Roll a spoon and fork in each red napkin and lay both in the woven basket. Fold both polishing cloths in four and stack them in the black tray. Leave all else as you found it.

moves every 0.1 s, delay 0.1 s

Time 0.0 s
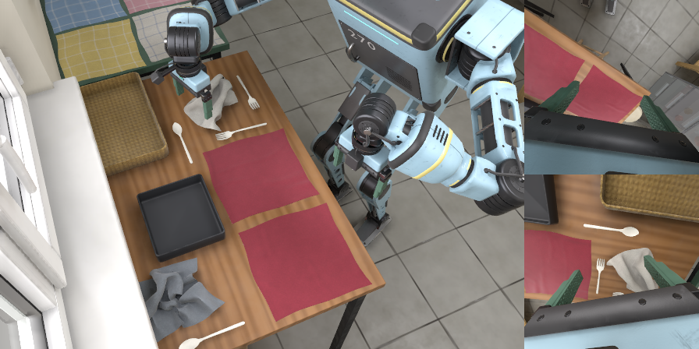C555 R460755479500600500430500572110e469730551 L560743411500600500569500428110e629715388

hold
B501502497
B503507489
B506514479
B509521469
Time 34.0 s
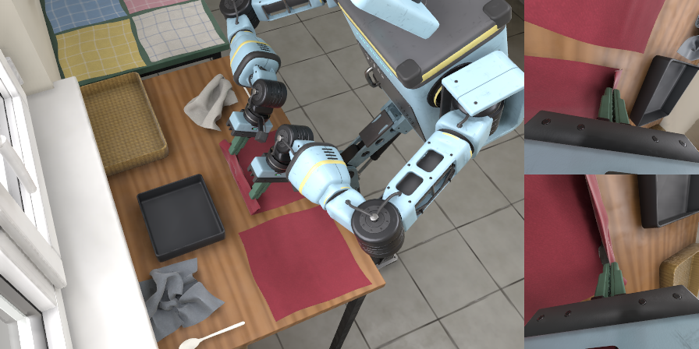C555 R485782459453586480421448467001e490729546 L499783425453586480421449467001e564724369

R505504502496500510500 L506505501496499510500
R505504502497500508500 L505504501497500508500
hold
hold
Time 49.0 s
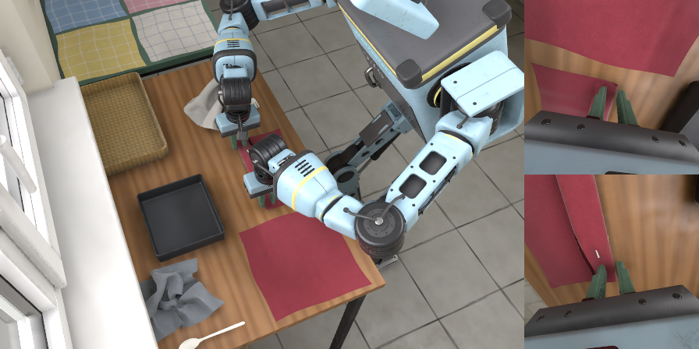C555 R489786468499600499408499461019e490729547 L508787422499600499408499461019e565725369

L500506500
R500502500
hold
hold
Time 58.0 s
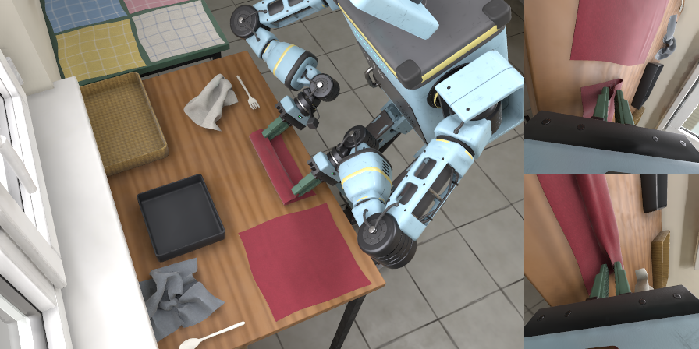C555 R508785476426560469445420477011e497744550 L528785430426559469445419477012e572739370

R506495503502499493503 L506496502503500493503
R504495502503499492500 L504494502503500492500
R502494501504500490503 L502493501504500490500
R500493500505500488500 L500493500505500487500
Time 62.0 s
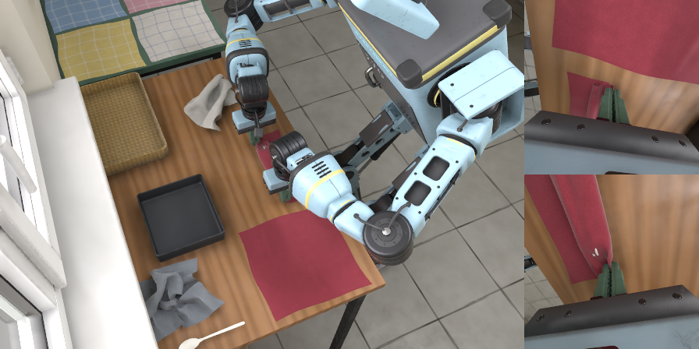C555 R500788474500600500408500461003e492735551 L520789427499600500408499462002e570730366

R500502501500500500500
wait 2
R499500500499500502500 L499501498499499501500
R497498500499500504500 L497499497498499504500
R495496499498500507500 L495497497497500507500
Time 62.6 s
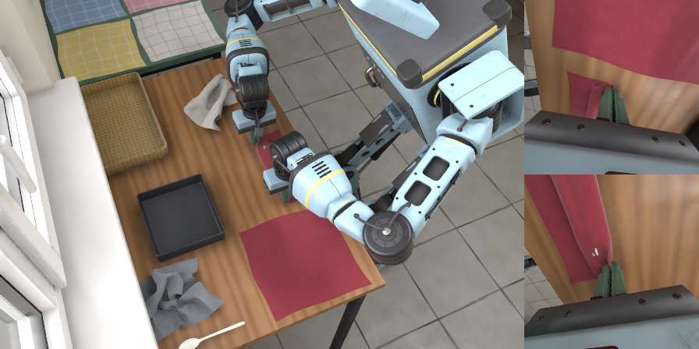C555 R500788474499600499408499461003e492735552 L520789426499600500408499461002e570730366

R494493498497500509500 L494494497496500508500
R495491498495500511500 L494491497495500510500
R495491498494501512500 L495491498495500513500
R496491499494500514500e499495503 L496491498494500514500
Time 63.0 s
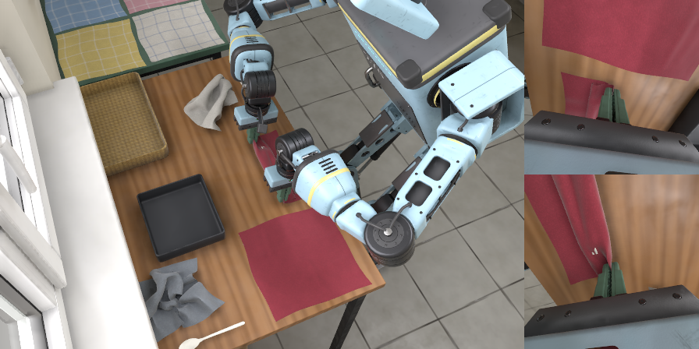C555 R498786473486599494409485461003e492734553 L518786425487599494409486462002e571729365

R497491499494500516500 L497492499494500515500
R499492500494500517500 L499493499493500516500e502498497
R501494500494500516500 L501494500493500517500
R502495501493500516500 L502495500493500517500
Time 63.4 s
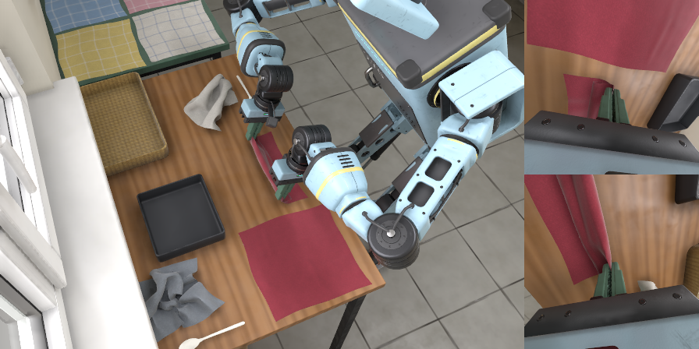C555 R497782472465592485415462464003e492733555 L517783425465593485415462464002e572728364

R502496501493500517500 L503496501493500516500
R504498502493500517500 L504499502493500516500
R505500502493500517500 L505501502493500516500
R505502502494500516500e505510497 L505502502493500516500
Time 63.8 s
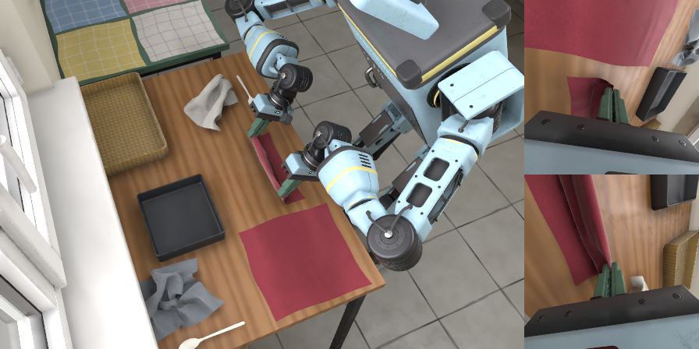C555 R498780473444579476427439469003e493736556 L518781425444579477427439469002e573731365

R505503502494501515500e504510495 L505502502493500516500
R505503502494500514500e505510496 L505502502494500514500
R504503502495500512500 L504504502495500512500
R503502501496500509500 L502503501496500509500
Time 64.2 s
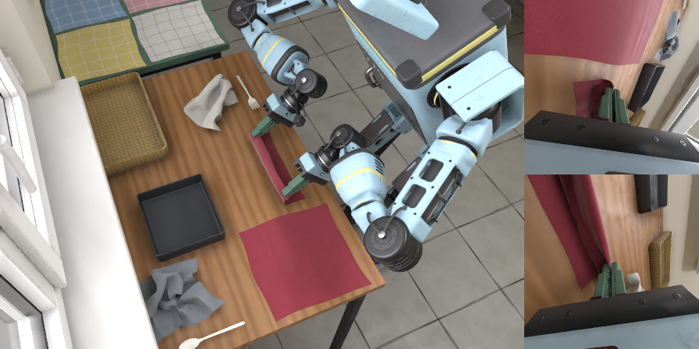C555 R500781474428562469443422476003e495741554 L520782426428562470443422476002e574737367

R502503501498500506500 L502503500497500506500
R500502500499500504500
R500501500 L500501501
L499500500500500501500
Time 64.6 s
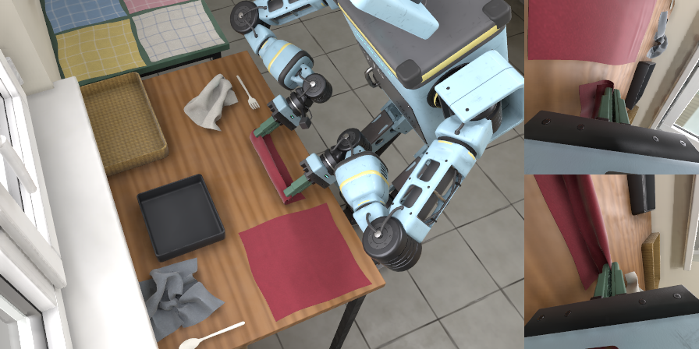C555 R501782474422553467451415479003e497743554 L521782426422553467451415479002e574739369

L500500500
hold
hold
R502501501 L502501501
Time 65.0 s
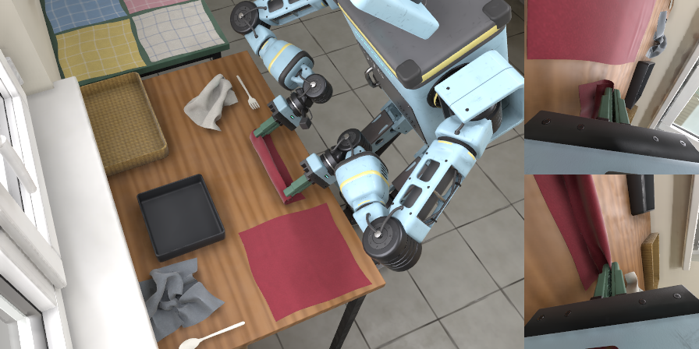C555 R501782474422553467451415479003e497743554 L521782426422553467452415479002e574740369

R503501502 L504501502
R506501503 L506501502
R507501503 L507501503e498501502
R508502503 L508502503500500499500
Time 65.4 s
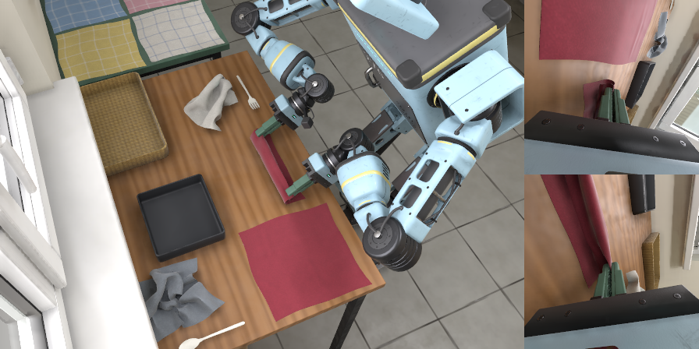C555 R503782475422553467451415479003e497744554 L523783427422553467451415479002e575740369

R508502503500501499500 L508502503
R508503503501501498500 L508503503500500499500
R508503504 L508503503500500498500
R508504504501500498500 L508504503501500498500
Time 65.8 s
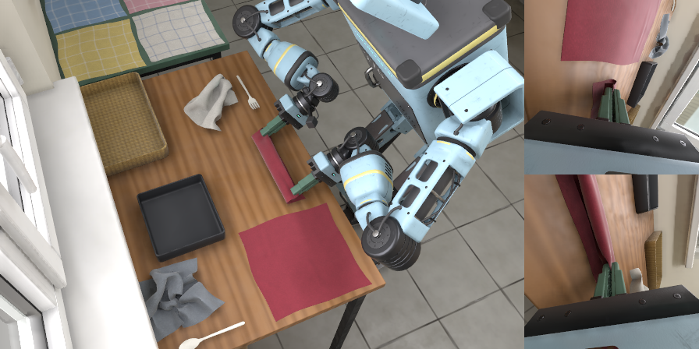C555 R506783476422554468450416479003e498746553 L526784429422554468450416479002e574742370

R508504503 L508504503501500498500
R506503502501500498500e500500499 L506504502501500498500
R505502502e499499499 L504503502
R502501501 L502502501500500499500
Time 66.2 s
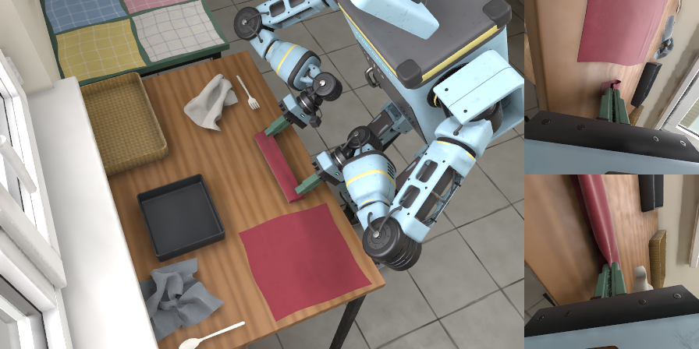C555 R509785478424557468448418478003e499747553 L529785430424557469448418478002e575743370

hold
hold
R500500500500500499514 L500499500500500500510
R500500500500500499509
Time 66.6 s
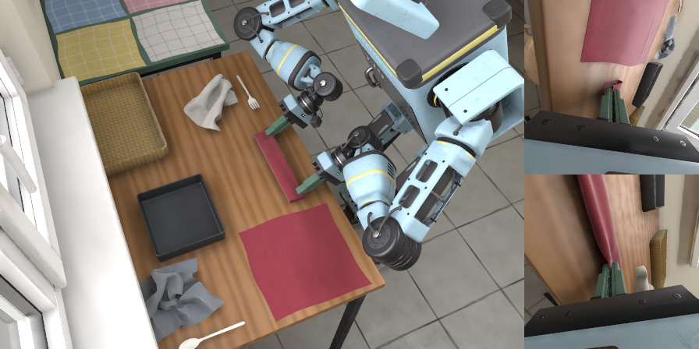C555 R510785478424557469447418478003e499747553 L530786430424557469447418478002e575743371

hold
hold
hold
hold
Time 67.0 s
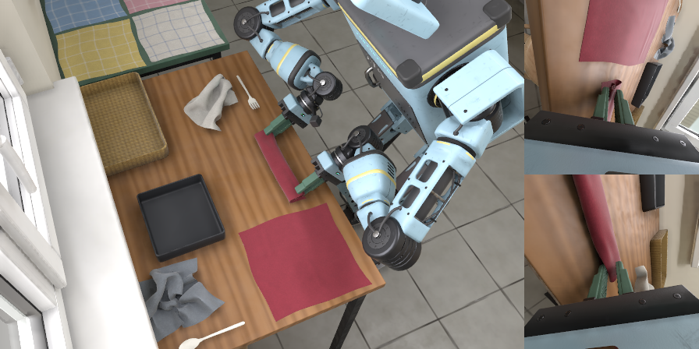C555 R510785478424558469447418478012e499747553 L530785430424557469447418478011e575743371

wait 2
R502499501501500499500 L503501501501500498500
R505497502501500497500 L505500502502500496503
R506495502502500495500 L507498502502500494500
R506494502503500493507 L507495501503500492500
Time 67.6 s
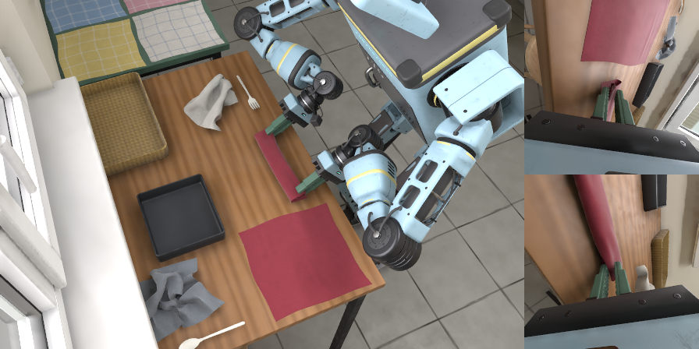C555 R511784478426559469445420477012e499747553 L531785431425559469446419477014e575743370

R504493501504500490500 L505491499503500490500
R502492500505500488510 L502489497504501488504
R501491497506499486500 L501486491505502485500
R501491494506499484510 L502483485505502483500e506471479
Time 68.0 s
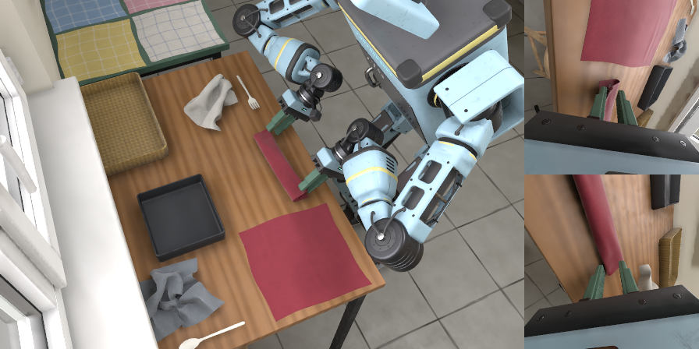C555 R512782479435571473435429473029e498746553 L533782430435571473434429474018e576740368

R502492490507500483500 L502481481504504483500
R503495487507500483509e494492485 L500481478504505483504
R504496480507500483500e490485477 L497482472504507483500
R505497473507500483509e487478470 L494482468504508484500
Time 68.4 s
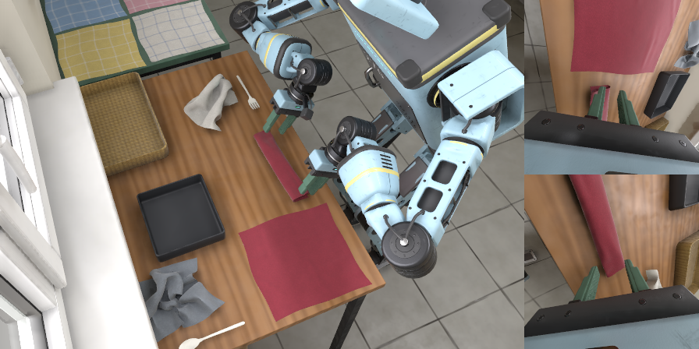C555 R513778475454587481420450466048e496742550 L533774422453586481418449474022e580727358

R505498469507500483500e488474467 L492482465503508484500
R505498470506500484505e493481470 L491482464503508485503
R504499475505500485500e499492476 L491483465503509486500
R503500480505500486500 L492485467503510487500
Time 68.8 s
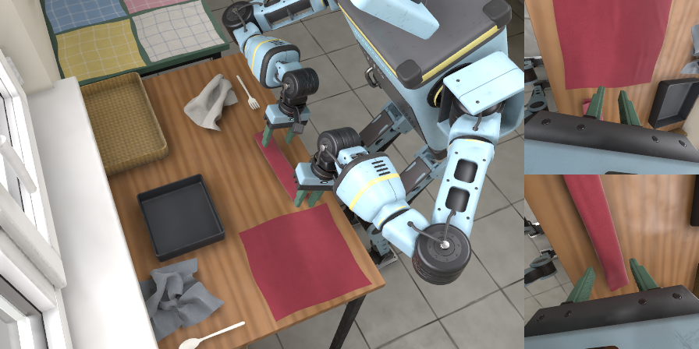C555 R515777463476597491411475463062e492733537 L530766408473596489406471483025e590714351

R501503484505500488500 L493487470502511490500
R501507488504500490504 L493489473501511492500
R501507492503500492500 L494491478501509493500
R500506495502500494500 L496494484501507495500
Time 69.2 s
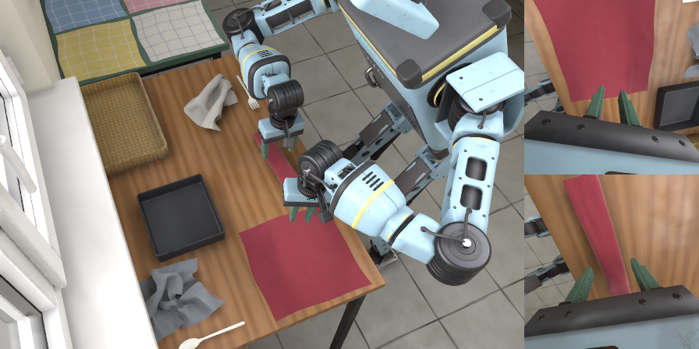C555 R516779456494600498408494462066e493733530 L527761394487599495401487497025e594709349

L498497492500504498500
hold
hold
L500500500500500500500
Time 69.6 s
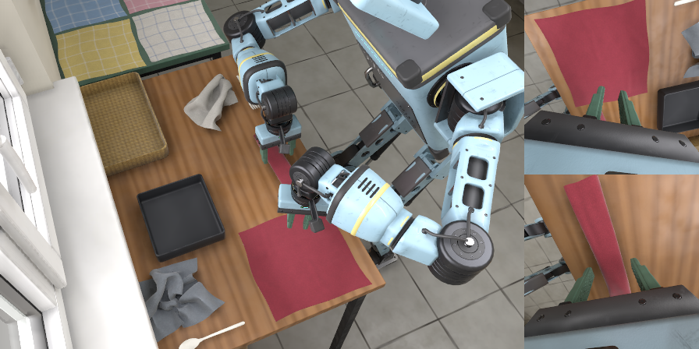C555 R516780454500600500408500461066e493734529 L525759390492600497400492504025e595708348

hold
R500501500
R500505500500499500500
R501509500500498500497
R501513501500497500500
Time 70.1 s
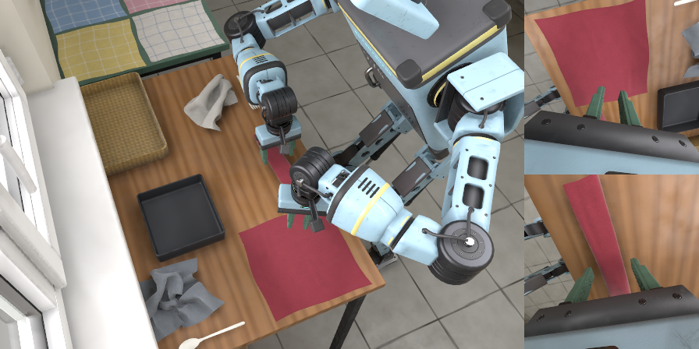C555 R516781454500600500408500461066e493735529 L525759390492600497400492504025e595708348

R501516501500497500500
R501515500500497500500
R501511500500497500500
R500506500
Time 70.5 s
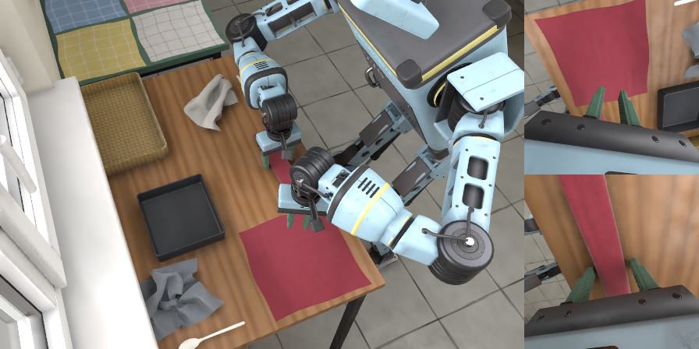C555 R517787454500600500410500456063e494737529 L525759390492600497400492504025e595708348

hold
hold
hold
R500500500500500500497
R500500500500500500496
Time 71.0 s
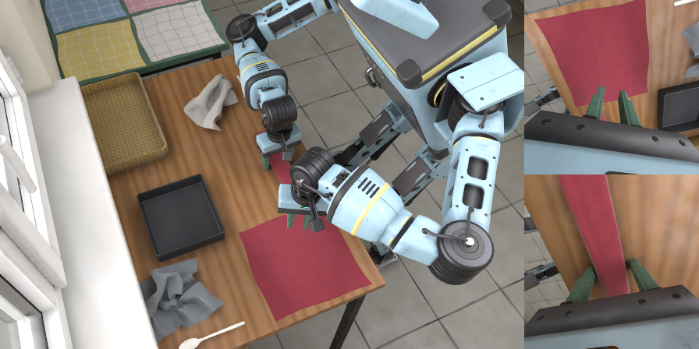C555 R517788454500600500410500456063e495738530 L526759390492600497400492504025e595708348

hold
R500500500500500500497
hold
R500500500500500500497
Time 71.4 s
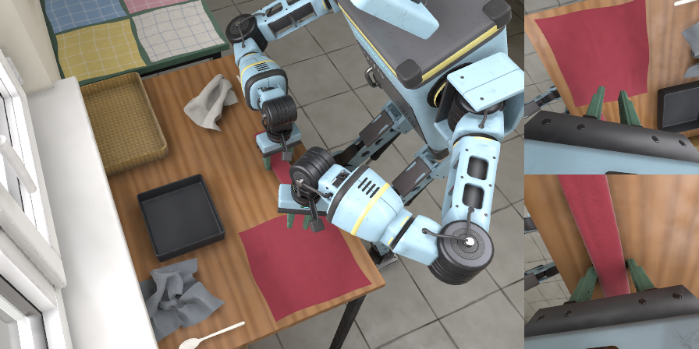C555 R517788455500600500410500456056e495738530 L526759390492600497400492504025e595708348

hold
R500500500500500500497
hold
R500500500500500500497
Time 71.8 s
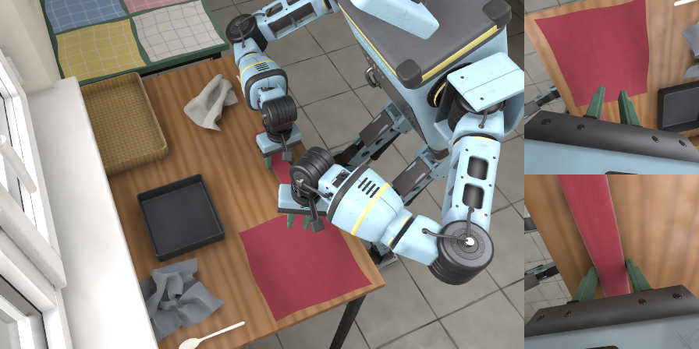C555 R517788455500600500410500456050e495738530 L526759390492600497400492504025e595708348

hold
R500500500500500500497
hold
R500500500500500500497
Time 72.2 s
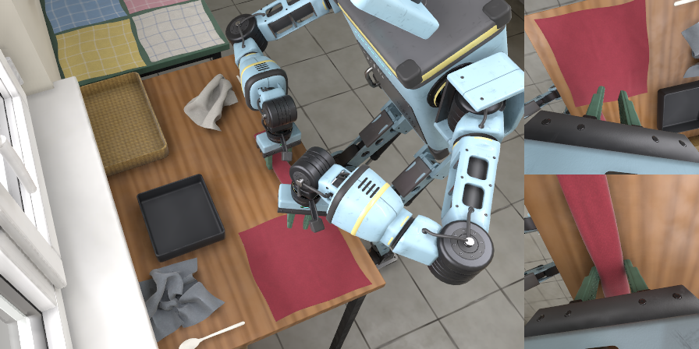C555 R517788455500600500410500456044e495738530 L526759390492600497400492504025e595708348

hold
R500500500500500500497
hold
R500500500500500500497
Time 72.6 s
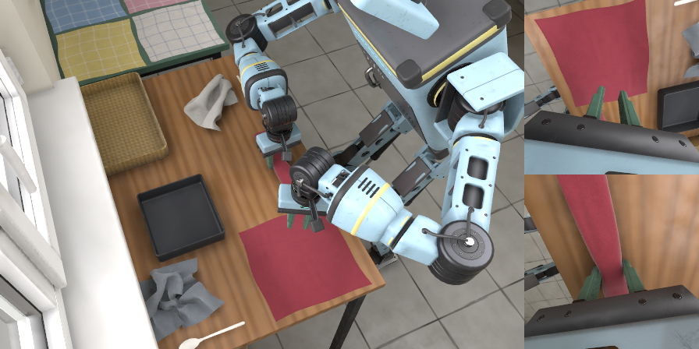C555 R517788455500600500410500456038e495738530 L526759390492600497400492504025e595708348

hold
R500500500500500500497
hold
R500500500500500500497
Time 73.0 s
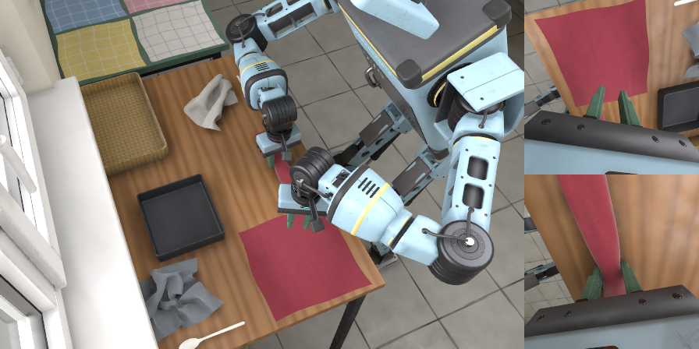C555 R517788454500600500410500456032e495738530 L526759390492600497400492504025e595708348

hold
R500500500500500500497
hold
R500500500500500500497
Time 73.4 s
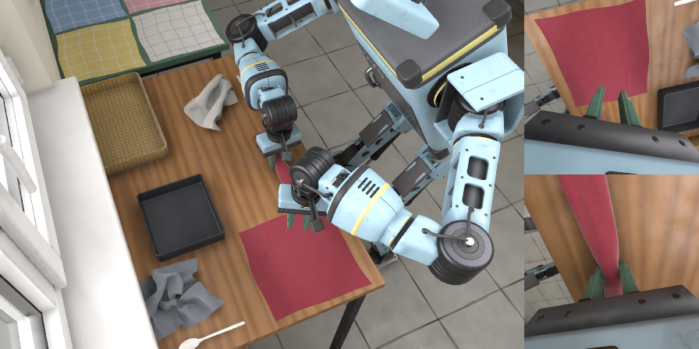C555 R517788454500600500410500456026e495738530 L526759390492600497400492504025e595708348

hold
R500500500500500500497
hold
R500500500500500500497
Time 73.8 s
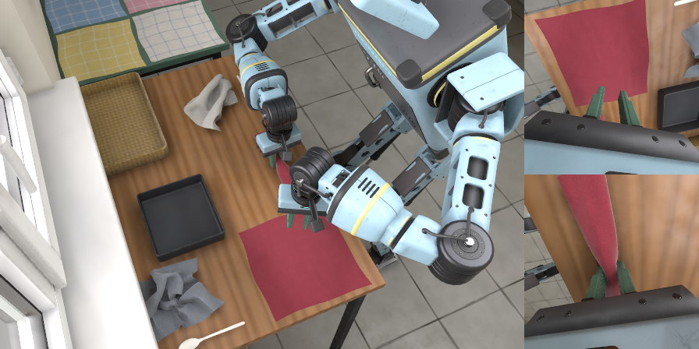C555 R517788454500600500410500455021e495738530 L526759390492600497400492504025e595708348

hold
R500500500500500500497
hold
R501500500500500500497
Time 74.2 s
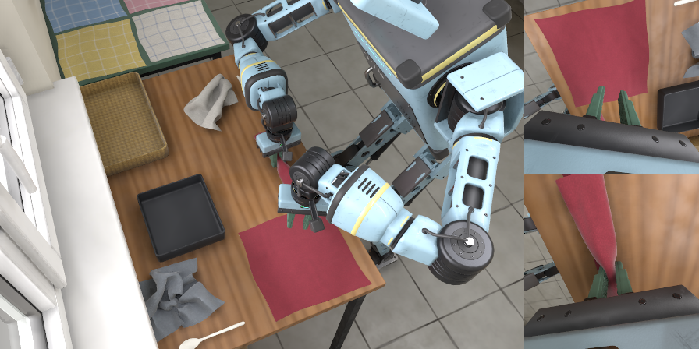C555 R517788454500600500410500455015e495738530 L526759390492600497400492504025e595708348

hold
R500501500500500500497
hold
hold
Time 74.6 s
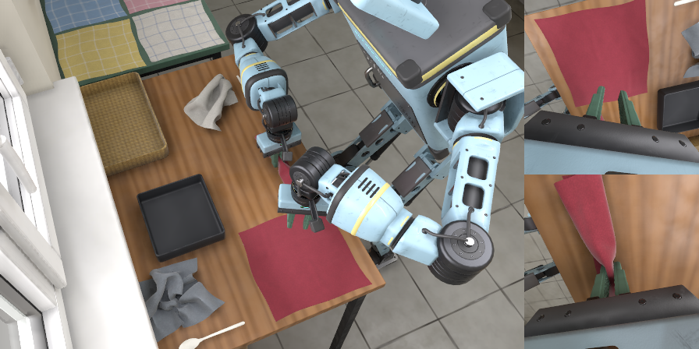C555 R517788454500600500410500455010e495738529 L526759390492600497400492504025e595708348

hold
hold
hold
hold
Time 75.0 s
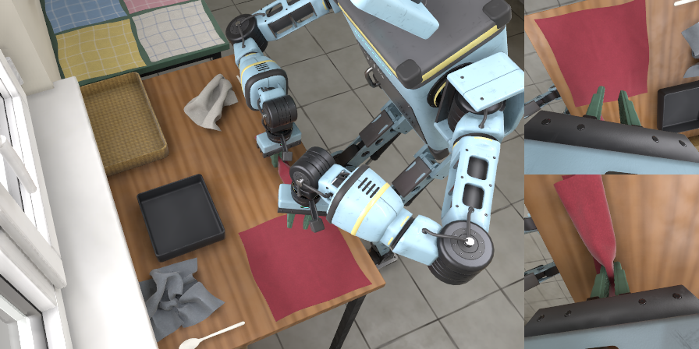C555 R517788454500600500410500455010e495738530 L526759390492600497400492504025e595708348

hold
hold
hold
hold
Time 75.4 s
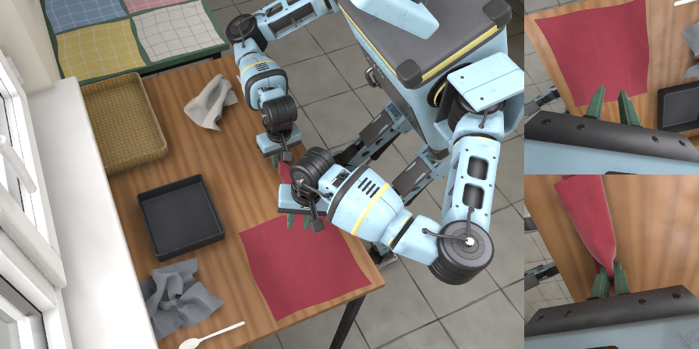C555 R517788454500600500410500456010e495738530 L526759390492600497400492504025e595708348

hold
hold
R500500500
hold
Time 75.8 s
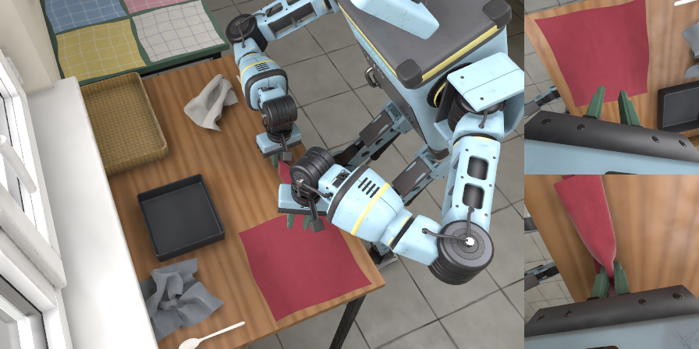C555 R517788454500600500410500456010e495738530 L526759390492600497400492504025e595708348

hold
hold
hold
hold
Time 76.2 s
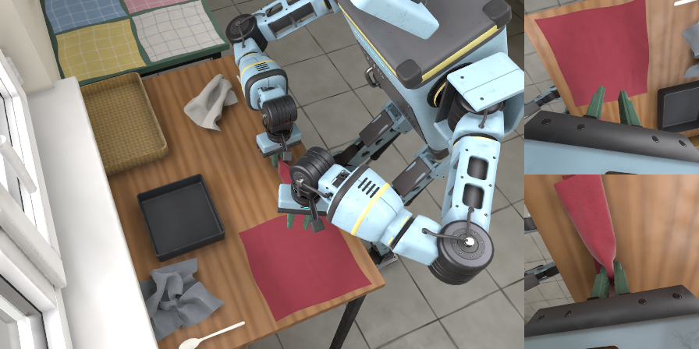C555 R517788454500600500410500456010e495738530 L526759390492600497400492504025e595708348

hold
hold
hold
hold
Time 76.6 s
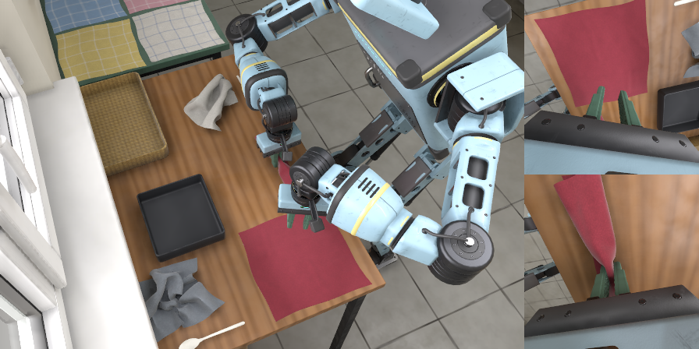C555 R517788454500600500410500456010e495738530 L526759390492600497400492504025e595708348

hold
hold
hold
hold
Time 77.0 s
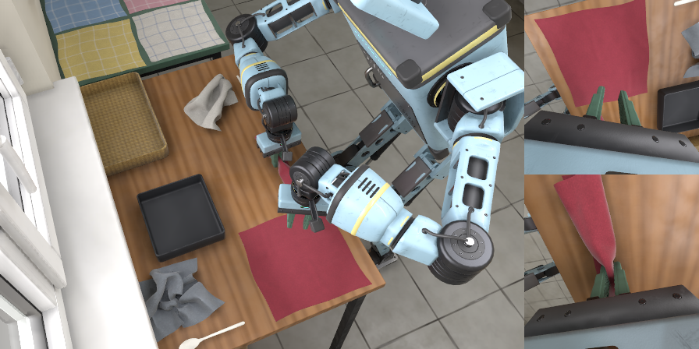C555 R517788454500600500410500456010e495738530 L526759390492600497400492504025e595708348

hold
hold
hold
hold
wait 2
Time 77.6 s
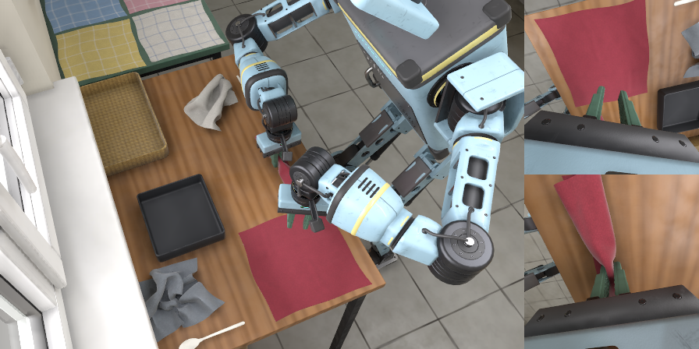C555 R517788454500600500410500456010e495738530 L526759390492600497400492504025e595708348

hold
hold
hold
hold
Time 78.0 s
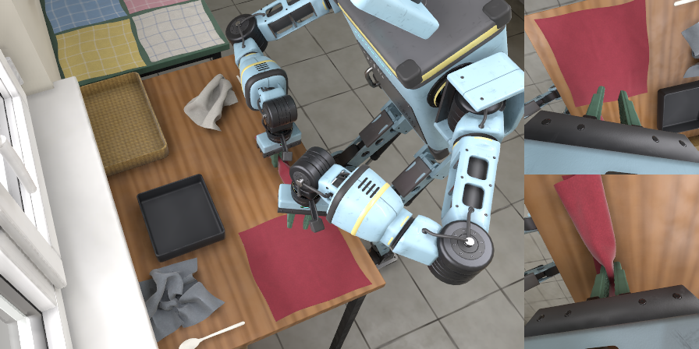C555 R517788454500600500410500456010e495738530 L526759390492600497400492504025e595708348

hold
hold
hold
hold
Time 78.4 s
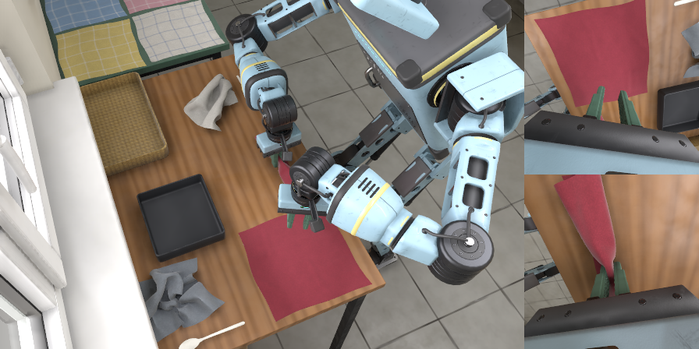C555 R517788454500600500410500456010e495738530 L526759390492600497400492504025e595708348

hold
hold
hold
hold
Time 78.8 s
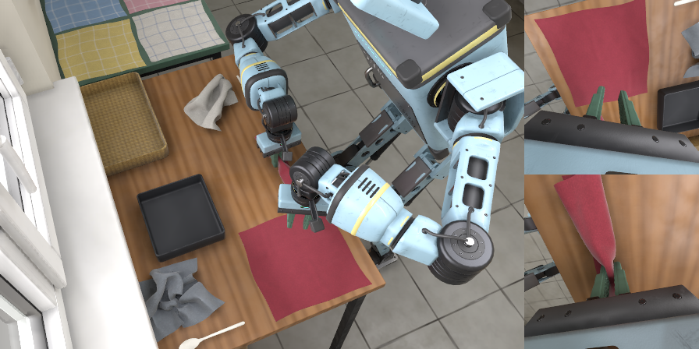C555 R517788454500600500410500456010e495738530 L526759390492600497400492504025e595708348

hold
hold
hold
hold
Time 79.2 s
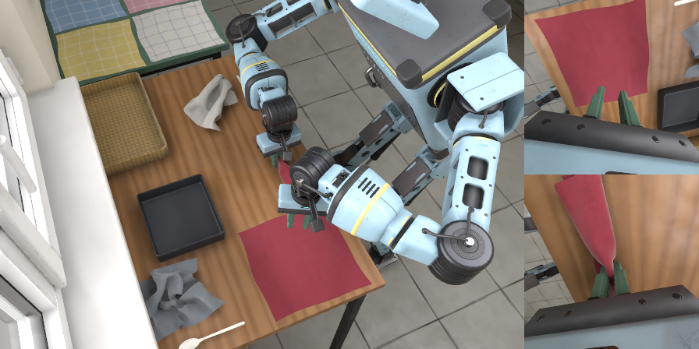C555 R517788454500600500410500456010e495738530 L526759390492600497400492504025e595708348

R500496500
R499491500
R498485501500501500500
R496481502
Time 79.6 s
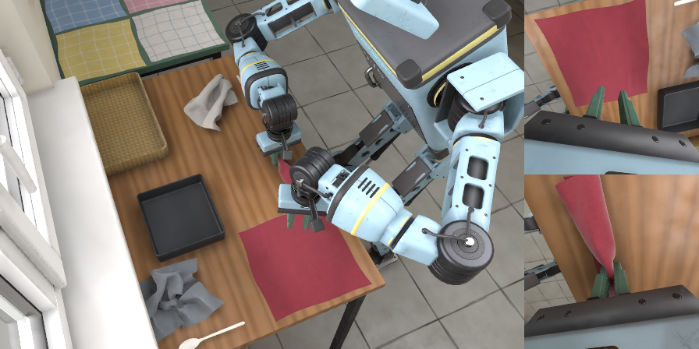C555 R517787454500600500410500456010e494737529 L525759390492600497400492504025e595708348

R494479503500501501500
R491478504499501502500
R485477508499502503500
R479476511499502503500
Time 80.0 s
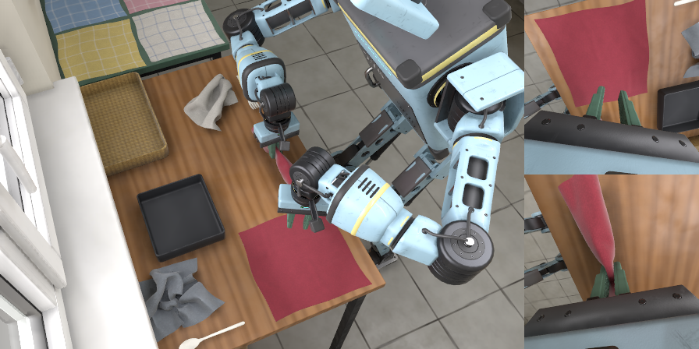C555 R514778456498600499410498457010e492733530 L526759390492600497400492504025e595708348

R472475514499502503500
R469474516498502503500e491480522
R472478515498502503500
R478484512
